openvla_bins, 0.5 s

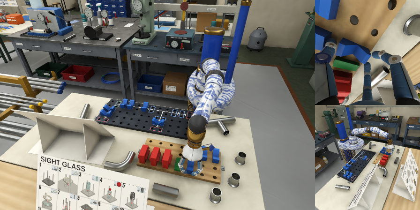R 148 299 885, -5 88 47, -25 44 -86, 69, tips 0 -85 145, 18 11 147, -18 10 146. Base. Camera 818, -1 -80 -60

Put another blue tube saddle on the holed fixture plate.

128 128 128 128 128 128 67 128 144 129 118 121 127 139 122 128 128 128 128
